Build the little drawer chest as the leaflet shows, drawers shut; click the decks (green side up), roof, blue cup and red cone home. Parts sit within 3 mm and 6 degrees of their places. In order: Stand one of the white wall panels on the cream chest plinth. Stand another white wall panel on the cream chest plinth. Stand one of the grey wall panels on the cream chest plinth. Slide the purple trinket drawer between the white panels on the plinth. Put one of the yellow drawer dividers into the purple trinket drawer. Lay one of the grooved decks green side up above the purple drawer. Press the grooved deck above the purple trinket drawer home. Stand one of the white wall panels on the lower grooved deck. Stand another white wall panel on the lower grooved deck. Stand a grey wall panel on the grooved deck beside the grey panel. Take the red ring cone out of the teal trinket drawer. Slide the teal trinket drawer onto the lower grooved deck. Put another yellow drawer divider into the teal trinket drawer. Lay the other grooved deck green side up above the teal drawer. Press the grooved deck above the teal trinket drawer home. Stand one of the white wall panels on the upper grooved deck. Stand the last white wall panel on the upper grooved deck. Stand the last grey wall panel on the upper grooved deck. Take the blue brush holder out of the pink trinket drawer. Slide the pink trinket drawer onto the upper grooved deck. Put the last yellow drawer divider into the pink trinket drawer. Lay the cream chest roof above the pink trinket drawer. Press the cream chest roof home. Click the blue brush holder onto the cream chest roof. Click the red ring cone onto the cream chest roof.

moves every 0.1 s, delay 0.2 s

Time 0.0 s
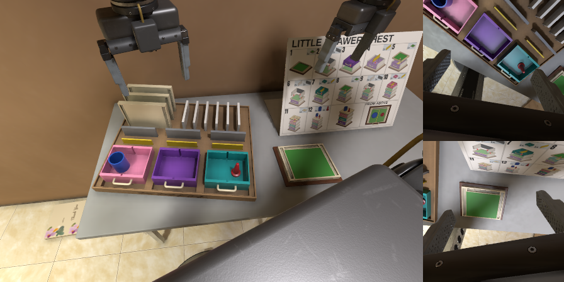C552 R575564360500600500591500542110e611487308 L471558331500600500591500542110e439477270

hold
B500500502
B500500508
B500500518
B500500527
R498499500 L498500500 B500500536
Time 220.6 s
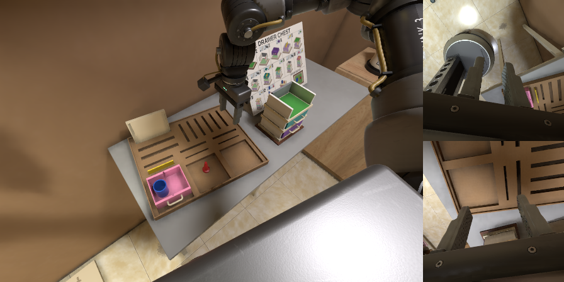C552 R508611358500600500447500585062e564519354 L374576272500600500509500600026e357498213

R454515464500502500500e448508502
R455517464e448511500
R456518464499502500500e447513497
R456519465e447515494
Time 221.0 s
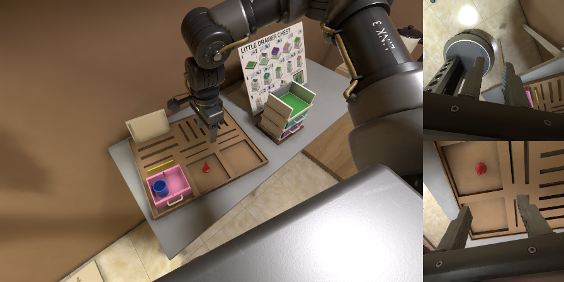C552 R490618344500600500449500586062e544522355 L374576272500600500509500600026e357498213

R456519466500502501500e448516491
R456519465500502501500e447516487
R457519465500502500500
R460517468
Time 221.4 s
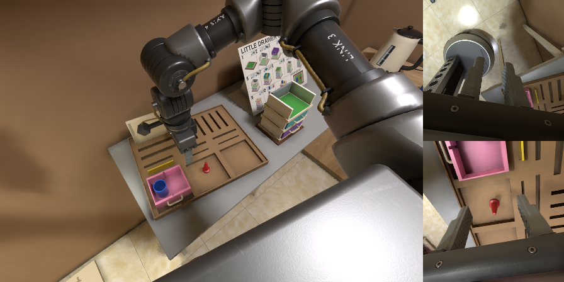C552 R475624332500600500451500587062e528527352 L374576272500600500509500600026e357498213

R464517471500501500500
R472520478500501501500
R482523486
R493521494
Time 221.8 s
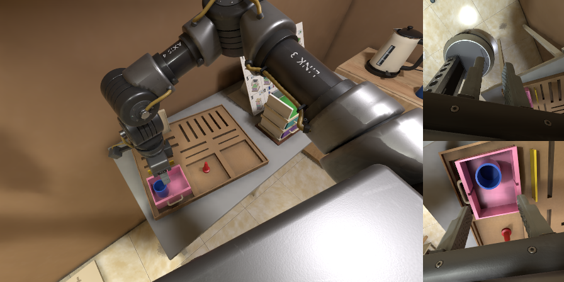C552 R458633319501600500453501588062e506535345 L374576272500600500509500600026e357498213

R498517498
R501509500
R500503500
hold
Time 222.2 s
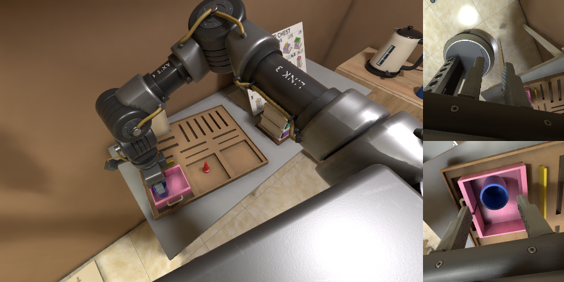C552 R456639317500600500453500588062e503540343 L374576272500600500509500600026e357498213

R500500500
hold
R501502501
R500506500
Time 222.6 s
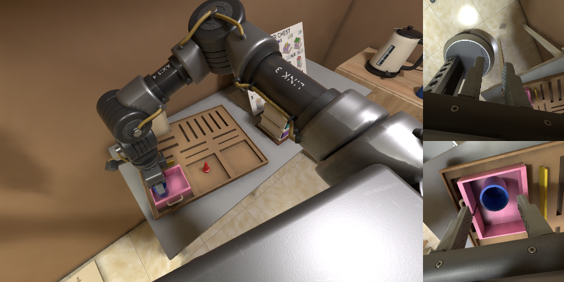C552 R456640317500600500453500588062e503541344 L374576272500600500509500600026e357498213

R499512500
R499518500
R500520501501501500500e496513498
R500517501e496509498
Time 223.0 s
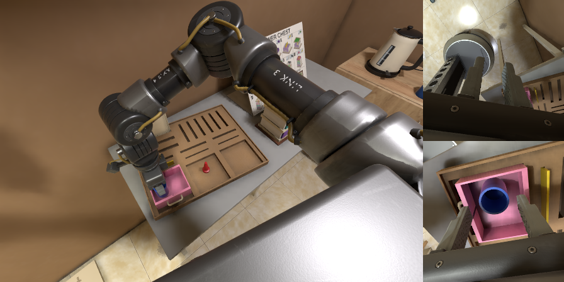C552 R456644317500600500453500588062e502545343 L374576272500600500509500600026e357498213

R500510500
hold
hold
hold
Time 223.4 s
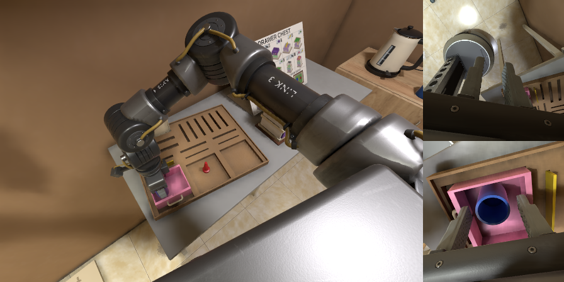C552 R455648317500600500454500589062e501547343 L374576272500600500509500600026e357498213

R500500500500500500475
hold
hold
hold
hold
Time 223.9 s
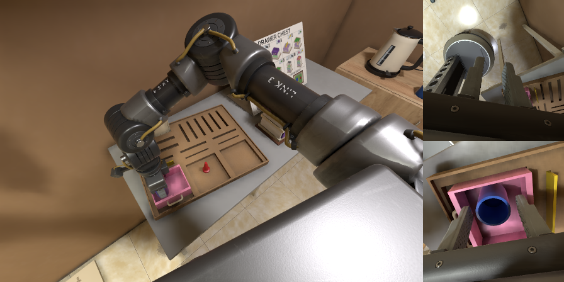C552 R455648317500600501454500589045e501547343 L374576272500600500509500600026e357498213

hold
R501500500500500500492
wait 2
R500500500
hold
R500499500
R500495500
R500489500
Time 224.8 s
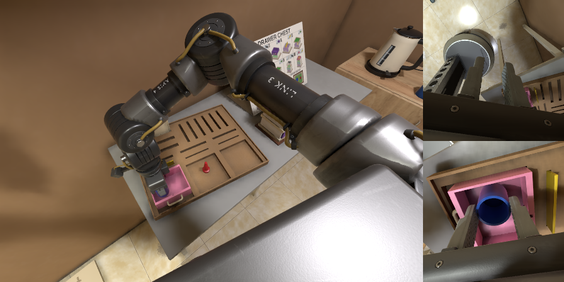C552 R456648317500600500454500589043e501547343 L374576272500600500509500600026e357498213

R500481500
R500475500
R501471500
R502471501
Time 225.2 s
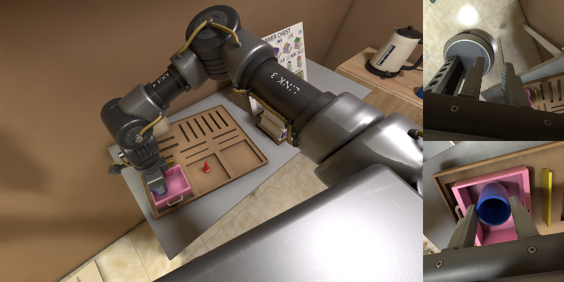C552 R456642317500600501454499589043e502543343 L374576272500600500509500600026e357498213

R510476506
R520481511
R532485518e533484516
R540487522e542485519
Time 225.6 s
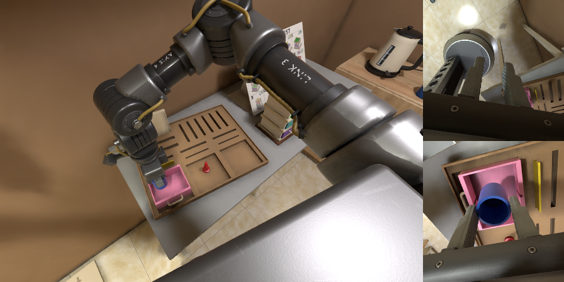C552 R459632320500600501454499589043e507535345 L374576272500600500509500600026e358498213

R546488526e548486519
R549490526e551490518
R549492527e554490516
R549496527e553496513
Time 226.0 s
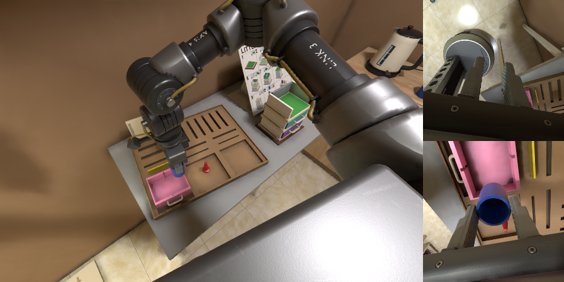C552 R473628327500600501454499589043e519531350 L374576272500600500509500600026e357498213

R549502527e554499511
R549506527e552503508
R549511527e553507506
R547514527e551511504
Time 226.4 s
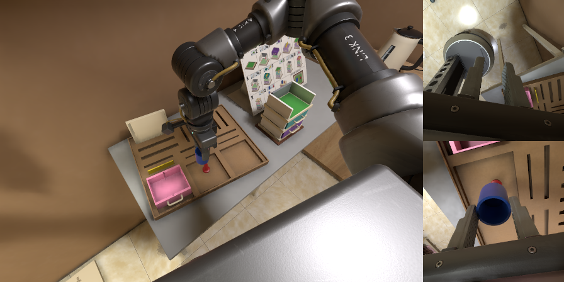C552 R495627339500600500454500589043e546529357 L374576272500600500509500600026e357498213

R546518526e549514502
R545519525e546514499
R542519522e542513497
R536518520500499500500
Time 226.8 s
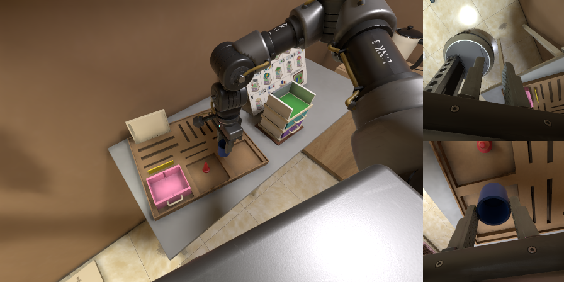C552 R513634350500600500454500589043e566534357 L374576272500600500509500600026e357498213

R525519514
R516523508
R506521504
R502517502
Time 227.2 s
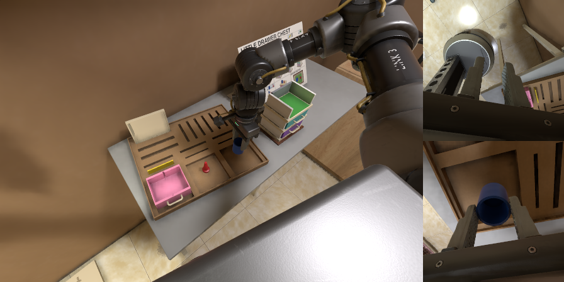C552 R524640355500600500453500588043e575538356 L374576272500600500509500600026e357498213

hold
R500503499
hold
hold
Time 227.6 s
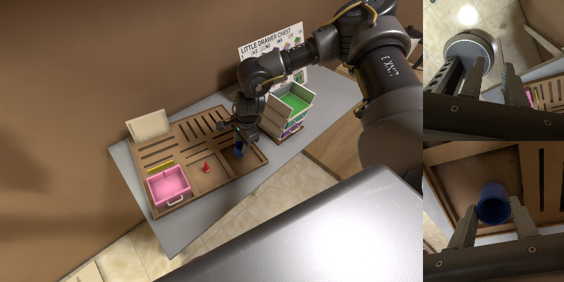C552 R525646356500600500453500588043e576543357 L374576272500600500509500600026e357498213

hold
R500501500
R499502500
R499503500
R499504499500501500500
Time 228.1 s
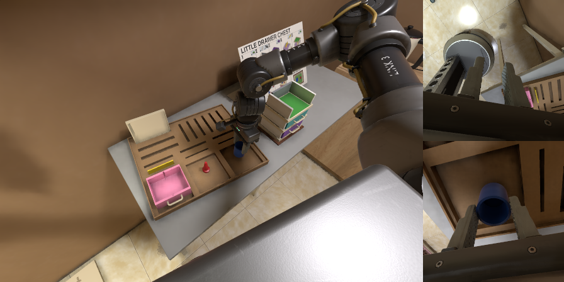C552 R525646356500600500453500588043e576543357 L374576272500600500509500600026e357498213

R500505499
R500505500
R500504500e500508500
R500504500e501508500
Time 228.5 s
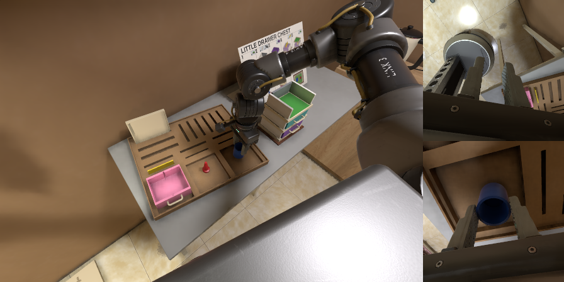C552 R525648356500600500454500589043e575545357 L374576272500600500509500600026e357498213

Re501508500
R500502500
R500500500
hold
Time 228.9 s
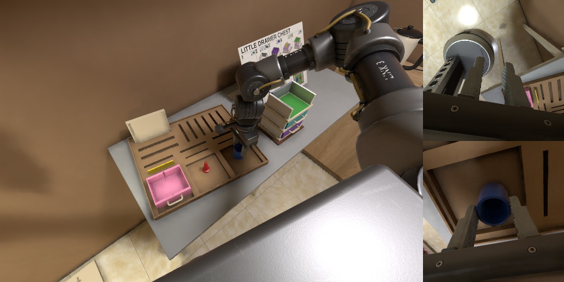C552 R525649356500600500454500589043e576547357 L374576272500600500509500600026e357498213

hold
hold
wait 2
R500500500500500499515
hold
